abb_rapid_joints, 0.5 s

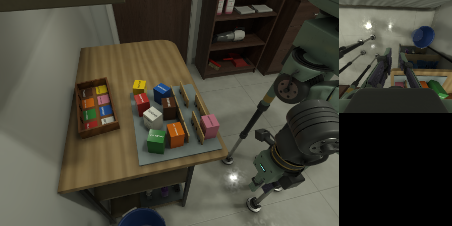R joints -105 105 70 121 67 99 71, 509 249 926, 0 0 -100, 100 -2 0, 19. Torso joints 580. Base. Camera 785 356 1410, -18 -63 -75, -96 27 1
MoveAbsJ [-105.3,104.8,69.6,121.3,66.7,99.0,70.9], vmax, fine, tool0;
g_MoveTo 19.3;
Set_torso [580.3];
Set_base [0.0,0.0,0.0];

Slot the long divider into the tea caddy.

Set_base [28.1,-94.0,-0.2];
